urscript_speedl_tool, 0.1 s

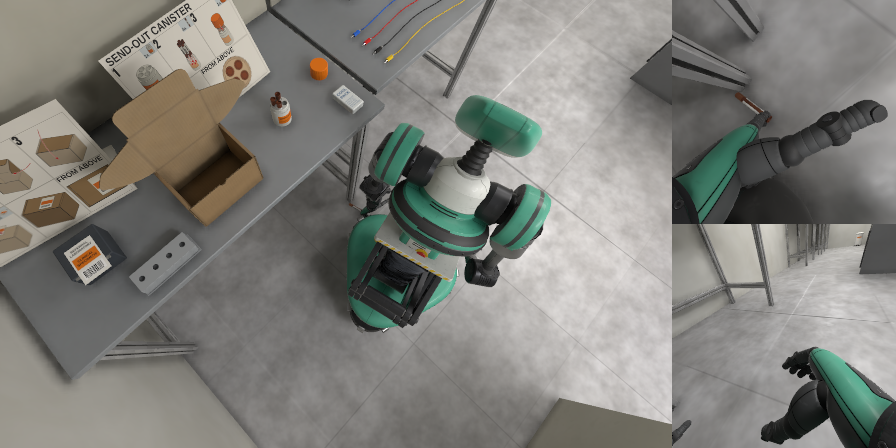R 539 1589 652, -54 75 39, 65 6 76, 85, tips 15 -3 124, 21 96 126, 4 97 126, -12 97 122, -28 97 106. L 253 1781 641, 38 76 -53, 52 -65 -55, 96, tips 123 -7 35, 26 -147 91, 4 -149 105, -9 -33 66, -21 -39 60. Base. Camera 1846, 2 94 33, 100 -2 0

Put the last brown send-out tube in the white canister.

speedl(in_tool([0.000, 0.000, 0.000, 0.00, 0.00, 0.00]), a=5) # right
rq_move(29) # right
set_thumb([0.000, 0.000, 0.000]) # right
set_index([0.000, 0.000, 0.000]) # right
set_middle([0.000, 0.000, 0.000]) # right
set_ring([0.000, 0.000, 0.000]) # right
set_little([0.000, 0.000, 0.000]) # right
speedl(in_tool([0.000, 0.000, 0.000, 0.00, 0.00, 0.00]), a=5) # left
rq_move(0) # left
set_thumb([0.000, 0.000, 0.000]) # left
set_index([0.009, 0.024, 0.029]) # left
set_middle([0.005, 0.014, 0.017]) # left
set_ring([0.000, 0.000, 0.000]) # left
set_little([0.000, 0.000, 0.000]) # left
set_base([0.000, 0.000, 0.00])
